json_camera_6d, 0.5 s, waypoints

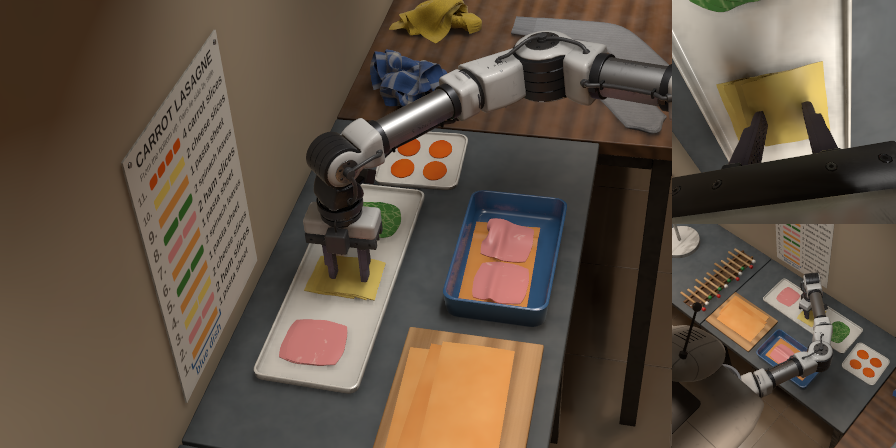R 20 75 1705, 10 75 65, 96 9 -26, 41. Base. Camera 1980, -9 -76 -64
{"arm": {"position": [0.020, 0.075, 1.705], "rotation": [0.253, -0.656, 0.711, 0.962, 0.094, -0.256], "gripper": 0.041}, "base": [0.000, 0.000, 0.000]}

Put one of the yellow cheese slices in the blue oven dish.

{"arm": {"position": [0.021, 0.077, 1.707], "rotation": [0.253, -0.656, 0.711, 0.962, 0.092, -0.257], "gripper": 0.021}, "base": [0.000, 0.000, 0.000]}
